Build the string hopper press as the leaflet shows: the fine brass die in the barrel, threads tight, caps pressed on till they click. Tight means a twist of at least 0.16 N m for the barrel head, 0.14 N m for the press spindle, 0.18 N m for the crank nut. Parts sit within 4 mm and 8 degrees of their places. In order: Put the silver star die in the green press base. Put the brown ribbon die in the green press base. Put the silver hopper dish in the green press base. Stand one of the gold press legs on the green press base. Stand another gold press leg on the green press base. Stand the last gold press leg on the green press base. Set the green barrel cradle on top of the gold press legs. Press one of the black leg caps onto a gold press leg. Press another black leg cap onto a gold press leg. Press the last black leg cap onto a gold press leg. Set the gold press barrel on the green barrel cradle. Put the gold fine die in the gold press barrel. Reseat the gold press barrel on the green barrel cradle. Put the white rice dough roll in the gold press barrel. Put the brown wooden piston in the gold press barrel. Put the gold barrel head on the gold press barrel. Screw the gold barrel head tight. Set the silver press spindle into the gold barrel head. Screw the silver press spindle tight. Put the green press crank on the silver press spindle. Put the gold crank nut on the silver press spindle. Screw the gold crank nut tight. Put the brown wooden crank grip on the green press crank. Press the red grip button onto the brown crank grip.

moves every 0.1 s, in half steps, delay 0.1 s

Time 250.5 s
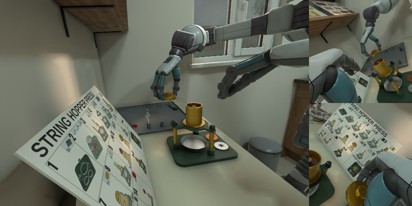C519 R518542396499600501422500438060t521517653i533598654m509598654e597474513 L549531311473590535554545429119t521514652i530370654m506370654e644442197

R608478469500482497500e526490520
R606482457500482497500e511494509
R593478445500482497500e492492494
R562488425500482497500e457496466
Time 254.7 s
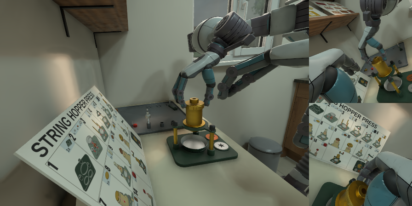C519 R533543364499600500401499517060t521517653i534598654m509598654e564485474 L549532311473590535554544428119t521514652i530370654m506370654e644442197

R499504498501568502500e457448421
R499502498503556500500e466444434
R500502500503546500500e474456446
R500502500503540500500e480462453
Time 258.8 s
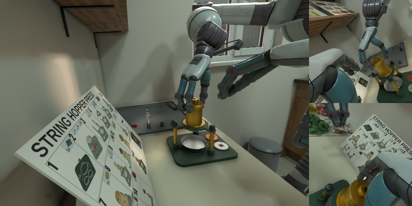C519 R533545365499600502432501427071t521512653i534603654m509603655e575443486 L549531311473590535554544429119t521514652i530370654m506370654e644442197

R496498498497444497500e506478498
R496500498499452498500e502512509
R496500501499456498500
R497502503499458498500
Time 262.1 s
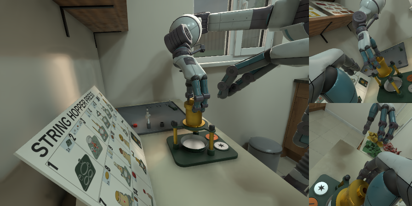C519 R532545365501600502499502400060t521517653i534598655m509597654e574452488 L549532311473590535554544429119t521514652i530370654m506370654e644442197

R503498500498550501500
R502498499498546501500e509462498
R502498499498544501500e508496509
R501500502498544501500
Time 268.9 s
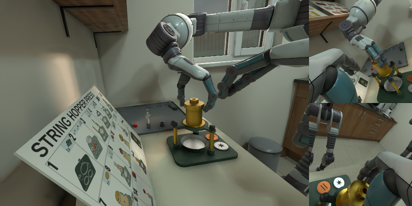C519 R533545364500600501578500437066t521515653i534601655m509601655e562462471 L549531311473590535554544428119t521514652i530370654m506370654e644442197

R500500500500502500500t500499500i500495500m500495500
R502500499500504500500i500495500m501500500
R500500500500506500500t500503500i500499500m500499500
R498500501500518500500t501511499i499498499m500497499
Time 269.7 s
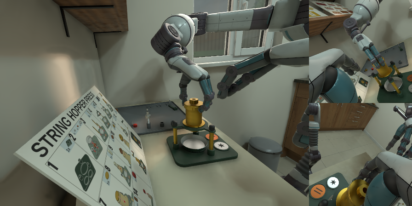C519 R532545365500600501547501412060t522518653i534598655m509599655e567458479 L549532311473590535554544429119t521514652i530370654m506370654e644442197

R502500499498582501500
R502500499497576503500e532432525
R500500500497568503500
R502500499498558501500e517426495
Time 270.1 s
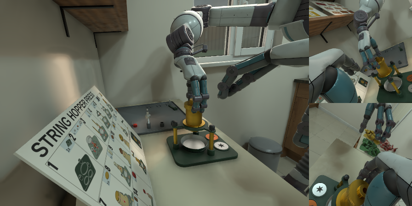C519 R532545365500600501494501400060t522517653i534598655m509598655e573444484 L549531311473590535554544429119t521514652i530370654m506370654e644442197

R502500499498550501500e511434485
R502500499498544501500e508446485
R502500499498540501500e506474495
R503500500500540500500e506518519
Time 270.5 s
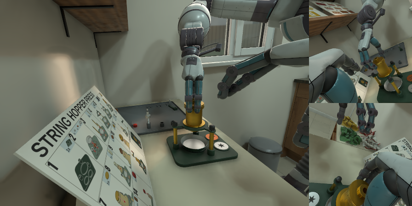C519 R533545364500600501461501408060t521517653i534597655m509598655e575434482 L549531311473590535554544428119t521514652i530370654m506370654e644442197

R501500502500546500500e504554531
R500502500500558500500e499584535
R500502500500568503500
R500500500500576503500
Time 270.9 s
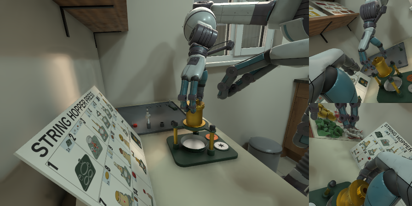C519 R533545365501600501428501430060t521517653i534598655m509599655e575447487 L549531311473590535554544428119t521514652i530370654m506370654e644442197

R500500500500582503500
R502500499500584503500e462524454
R502500499501584502500
R502502499501584502500e450508422
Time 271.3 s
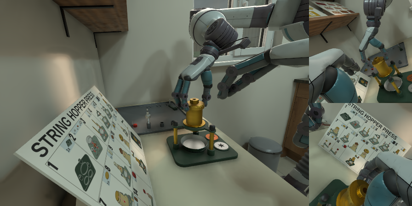C519 R533545364501600499402501482060t521517653i534598655m509599655e568453480 L549531311473590535554544428119t521514652i530370654m506370654e644442197

R502502499503584500500
R502500499504584502500e451498405
R500502497504584502500e454494402
R500500497503584500500
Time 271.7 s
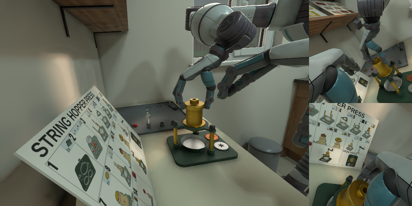C519 R533545364500600499409500541060t521517653i534598655m509599655e559454463 L549531311473590535554544428119t521514652i530370654m506370654e644442197

R502502499504584499500e466514416
R500502500504582499500e475472410
R502502499504578499500e482448410
R502500499504564499500e491448429
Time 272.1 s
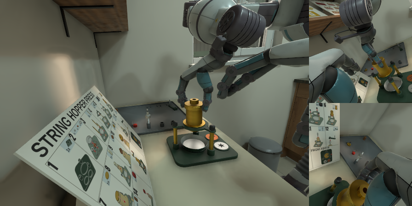C519 R532545364499600499447500585060t521517653i534598655m509599655e554450447 L549531311473590535554544428119t521514652i530370654m506370654e644442197

R502500499503546497500e495464449
R500500500502524499500
hold
hold
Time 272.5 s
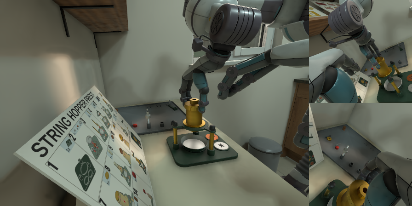C519 R532545364499600500466500594060t521517653i534598655m509599655e553446441 L549532311473590535554544428119t521514652i530370654m506370654e644442197

R500500500502500499500
hold
Rt501508499i500496499m500495499
R502500499500496500500t500501500i500499500m500499500
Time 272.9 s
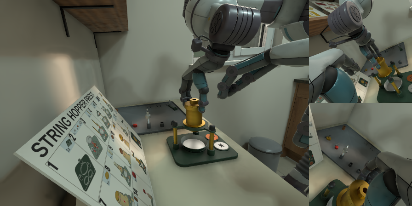C519 R532545364500600500466500594060t521517653i534598655m509599655e553446441 L549531311473590535554544429119t521514652i530370654m506370654e644442197

R502500499500486500500t500499500i500501500m500501500
R502500499501470502500e505484506
R502500499501452502500t500499500i500501500m500501500
R502500499500434500500t500499500i500501500m500501500e516472536
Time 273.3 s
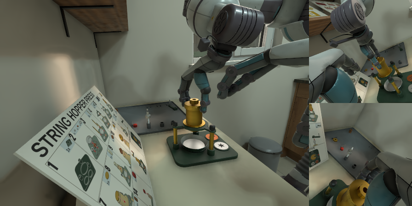C519 R532545364500600501448499585064t521516653i534600655m509601655e554443443 L549531311473590535554544428119t521514652i530370654m506370654e644442197

R501500502500422500500t500495500i500504500m500504500
R501498502500418500500t500496500m500504500
R501500502500418500500m500504500e528480571
R500500503500418500500m500501500
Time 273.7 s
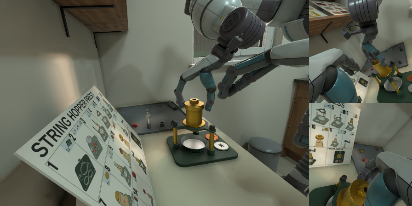C519 R533545364500600502410499543072t521512653i534603655m509605655e559439454 L549531311473590535554545429119t521514652i530370654m506370654e644442197

R501500502497418500500t500501500m500499500e538488583
R500498503497418500500
R501498504497416500500e547494587
R501500504499416498500
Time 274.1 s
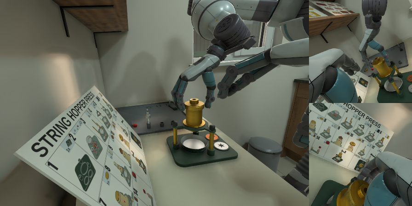C519 R533546364500600502401500485071t521513653i534604655m509604655e567436470 L549531311473590535554544429119t521514652i530370654m506370654e644442197

R500498503499418498500e542490567
R498500501496418498500e538478546
R497500500496420498500
R497496500497424497500
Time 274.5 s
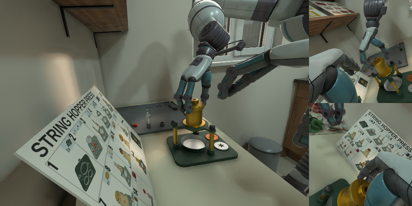C519 R533545364499600502427501432071t521513653i534604655m509604655e574431478 L549531311473590535554545429119t521514652i530370654m506370654e644442197

R497500500497438497500
R496496498497458500500e506424447
R497498500499474498500e502446451
R498500501500480497500e501462465
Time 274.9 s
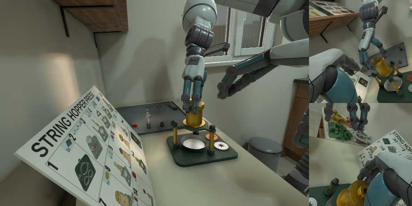C519 R533546364500600501455501411071t521513653i534604655m509604655e575417469 L549532310473590535554544429119t521514652i530370654m506370654e644442197

R496498501500480500500e497506500
R497500500500476500500
R498502501500472500500
R498502504499466498500
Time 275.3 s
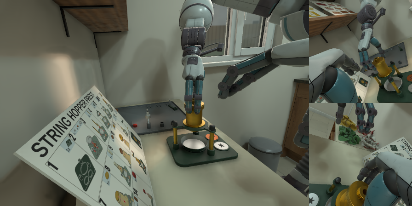C519 R533545364500600501471501404071t521513653i534604655m509604655e574426475 L549532310473590535554544429119t521514652i530370654m506370654e644442197

R498500504500456500500
R500502503500444500500
R500500500499434498500e482604516
R499500498500426497500
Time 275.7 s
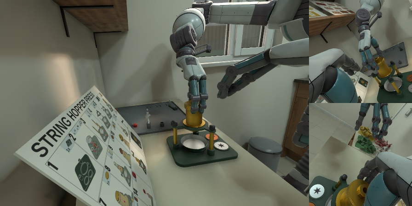C519 R533545365499600501509501400071t521513653i534604655m509604655e572449485 L549531311473590535554544428119t521514652i530370654m506370654e644442197

R497502497502422499500e465564467
R499502498502420499500
R499502498502422499500e459530441
R500504497503434497500
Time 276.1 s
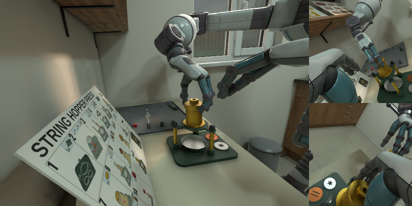C519 R533545365500600499561500421071t521513653i534604655m509604655e565460477 L549532311473590535554544428119t521514652i530370654m506370654e644442197

R500502497503450500500
R500500497503470500500
R500502500503486500500
hold
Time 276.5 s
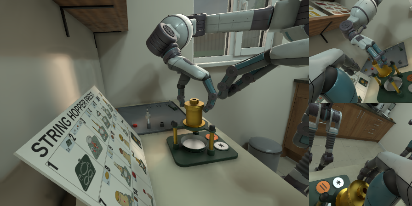C519 R533545364500600500579500438071t521513653i534604655m509604655e561462471 L549531311473590535554544428119t521514652i530370654m506370654e644442197

hold
R500500500503502500500i500499500m500499500
R500500500501504502500t500504500i500496500m500495500
Rt500505500i500495500
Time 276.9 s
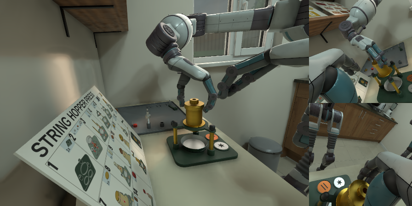C519 R533545364500600501578501438069t521513653i534603655m509603655e561462471 L549531311473590535554544428119t521514652i530370654m506370654e644442197

R500500500500502500500i500495500m500494499
R500500500500502500500t500499500i500495500m500494499
R500500500500506500500i500495500m500499500e503492503
R498500501500520500500t501502500i500499500m500499500e510490515
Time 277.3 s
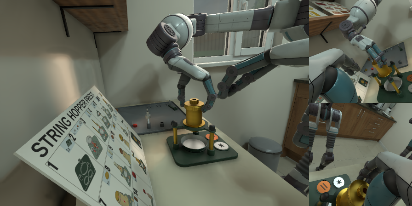C519 R533545364500600501577501436063t521514653i534597655m509598655e562461471 L549531311473590535554544428119t521514652i530370654m506370654e644442197

R498500501500536500500t501509499i499498499m500497499
R498500501500556500500t501514499i499495499m500494498e528486547
R500500503497574500500t501514498i499493499m500493498e536474556
R500498503496582501500t501514499i499491500m500492499
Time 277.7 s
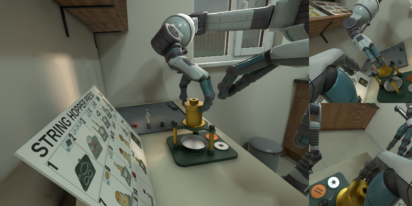C519 R532546365500600502548502412060t521517653i534598654m509598654e567458479 L549532311473590535554544429119t521514652i530370654m506370654e644442197

R501498502497582503500e541444547
R502498499498576501500t500513499i499491499
R502498499498570501500
R502500499498560501500e519426497
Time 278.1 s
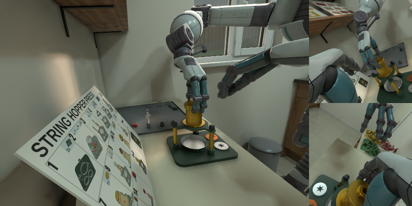C519 R533546364500600502494502400060t521517653i534597655m509597655e573444484 L549531311473590535554544429119t521514652i530370654m506370654e644442197

R503498500498550501500e514444495
R503498500498544501500e511472504
R501500502498540501500e509506516
R503500500498542501500e505542524
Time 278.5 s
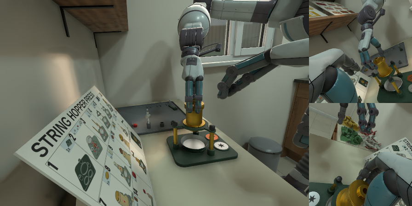C519 R533546364501600501462501408060t520517653i534596654m509597655e575438484 L549532310473590535554544429119t521514652i530370654m506370654e644442197

R501500502498546501500e505558530
R501500502498556501500t503514498i499493499e502578530
R501500502500568503500
R500500500500578503500
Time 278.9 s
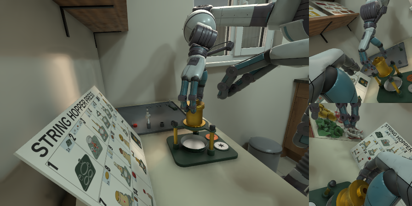C519 R533546365501600501429501430060t520517653i534597654m509598655e575452489 L549531311473590535554544428119t521514652i530370654m506370654e644442197

R500500497500582503500
R500500497500584503500e461522452
R502500499501584502500
R502500499501584502500e450508422
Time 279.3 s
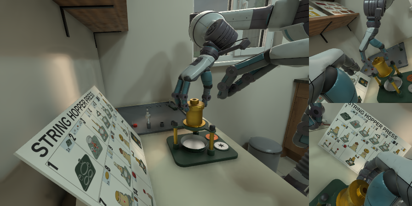C519 R533546365501600500402501482060t521517653i534597654m509598655e568458481 L549531311473590535554544428119t521514652i530370654m506370654e644442197

R503500497501584502500
R502500496503584500500e450494403
R500500497503584500500e454494402
R500500497503584500500e461504410
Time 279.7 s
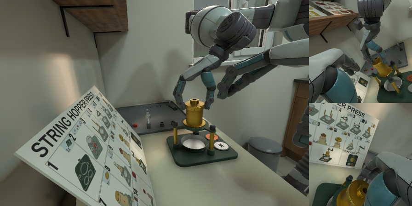C519 R533546364500600499409501541060t521517653i534597654m509597655e559458464 L549531311473590535554544428119t521514652i530370654m506370654e644442197

R502500496504584499500e466490410
R500500497504582499500e474454406
R500500497504578499500e482430407
R502500499503564500500e489450430
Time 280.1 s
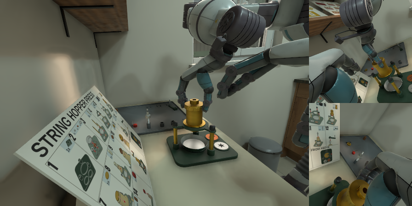C519 R533546364500600500447500585060t521517653i534597654m509597655e554451447 L549532311473590535554544428119t521514652i530370654m506370654e644442197

R500500500503546500500e495470454
R498500501502524499500
hold
hold
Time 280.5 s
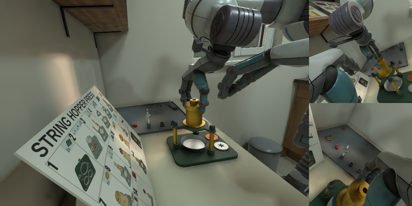C519 R532546364500600500466500594060t521517653i534597654m509597655e553448441 L549532311473590535554544428119t521514652i530370654m506370654e644442197

hold
hold
R502500499502498499500t501508500i499496500m500496499
R502500499500492500500t500501500i500499500m500499500
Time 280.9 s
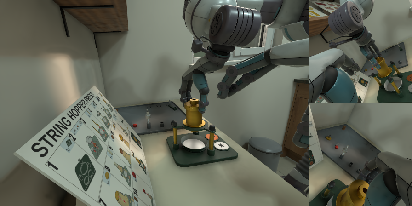C519 R532546364500600501466499594060t521517653i534597654m509598655e553448441 L549531311473590535554544429119t521514652i530370654m506370654e644442197

R502500499500478500500t500499500i500501500m500501500
R502500499500460500500e508480515
R502500499500440500500t500499500i500501500m500501500
R502498499500424500500t500499500m500501500e518474545
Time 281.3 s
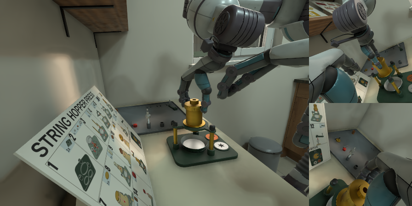C519 R533546364500600501442500581064t521515653i534599655m509600655e555444445 L549531311473590535554544429119t521514652i530370654m506370654e644442197

R501498502500418500500t500495500i500504500m500504500
R501498502500418500500t500496500m500504500e528476566
R501500502498418501500i500503500
R500498500498416501500t501500500e537484582
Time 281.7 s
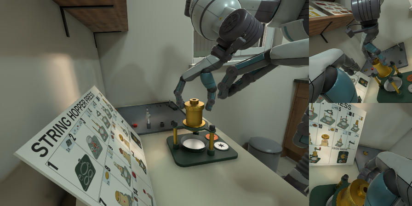C519 R533545364500600502406499535071t521512653i534603655m509604655e560440457 L549531311473590535554545429119t521514652i530370654m506370654e644442197

R503502503499416498500t500501500e541490586
R500498503497418500500
R498498504497418500500m500499500e547492584
R500502503497418497500
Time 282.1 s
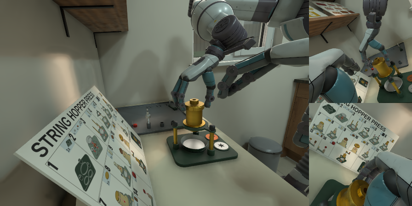C519 R533546364500600502403500475071t521512653i534603655m509604655e568438473 L549532311473590535554544429119t521514652i530370654m506370654e644442197

R498498501497418497500e540480555
R498500501496418498500e535464533
R498498501496422498500
R497496500499432498500
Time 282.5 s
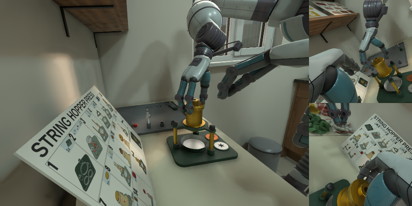C519 R533546365500600502434501425070t521512653i534603655m509603655e574430478 L549531311473590535554544428119t521514652i530370654m506370654e644442197

R496498498499450498500e506424452
R496498498499466498500e500450455
R497500500499476498500e499476474
R496498501499476498500e497514505
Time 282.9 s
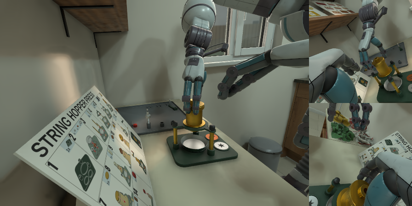C519 R533545364499600501458501409070t521512653i534603655m509603655e575419471 L549531310473590535554545429119t521514652i530370654m506370654e644442197

R497502503499474498500e494570548
R498500501500470500500e495606571
R498502504502462499500
R498500504500452500500
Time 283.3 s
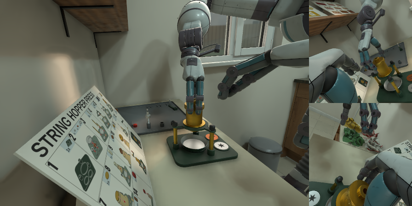C519 R533545364499600502480501402070t521512653i534603655m509603655e574436482 L549531311473590535554544428119t521514652i530370654m506370654e644442197

R500502503499442498500e489606530
R500502500499434498500
R499500498502426499500e472572480
R499502498502422499500
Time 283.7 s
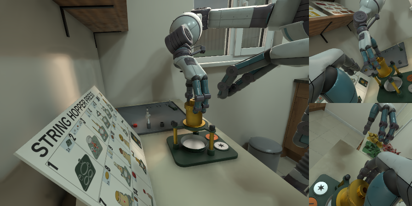C519 R533546365499600501526501403070t521512653i534603655m509603655e571455484 L549531311473590535554544428119t521514652i530370654m506370654e644442197

R497502497502420499500e460538445
R499504498503422497500
R499500496504436499500
R502502496504454499500e472506453
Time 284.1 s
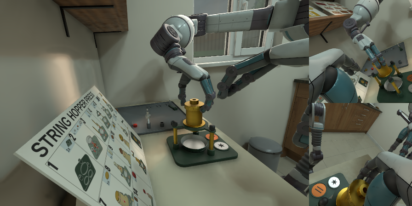C519 R532545365500600500572500430070t521512653i534603655m509603655e563463474 L549532311473590535554544428119t521514652i530370654m506370654e644442197

R502502499503474500500
hold
hold
hold
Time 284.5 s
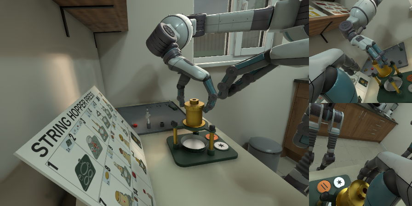C519 R533545365500600500579500439070t521512653i534603655m509603655e561462471 L549531311473590535554544428119t521514652i530370654m506370654e644442197

Rt500502501i499499500m500498500
R499500498500502500500t500506501i499495500m500495500
hold
R500500500500504500500t500504500i500495500m500495500
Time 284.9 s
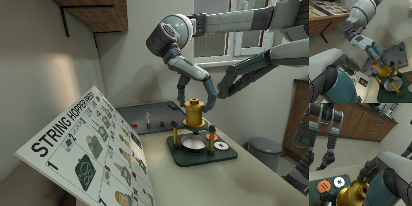C519 R533546364500600501579500438064t521516654i533600655m509599655e561462471 L549532311473590535554544429119t521514652i530370654m506370654e644442197

Rt500499500i501500500m500499500
R500500500500506500500t501505499i500498500m500497499
R500500500500518500500t501511499i500496500m500495499
R498500501500536500500t502515498i499493499m500493498e518490530
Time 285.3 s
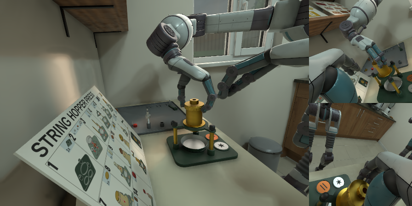C519 R533546364500600501574501433062t521516653i534599655m509598655e562462472 L549532310473590535554544429119t521514652i530370654m506370654e644442197

R500500503500558500500
R500500503498574501500t501515498i499492499m500492498e537470555
R503500503498582501500
R501498502497582503500m500492499e540446545
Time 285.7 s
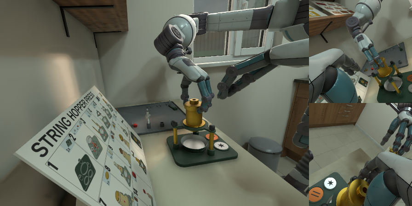C519 R532546365500600502534502406060t521517653i534598654m509598654e569457482 L549531311473590535554544429119t521514652i530370654m506370654e644442197

R502498499497576503500
R502498499497568503500
R503498500497558500500e518430500
R503498500498550501500e514452501
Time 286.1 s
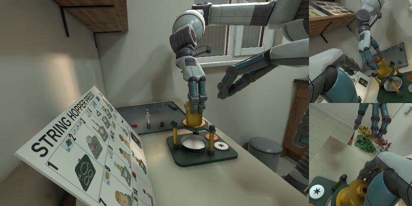C519 R533546365500600501485501401060t521517653i534598654m509598655e574443485 L549531311473590535554544429119t521514652i530370654m506370654e644442197

R502498499498544501500e510480505
R502498499498540501500e506508510
R503498500500542500500e506516516
R503500500501544502500
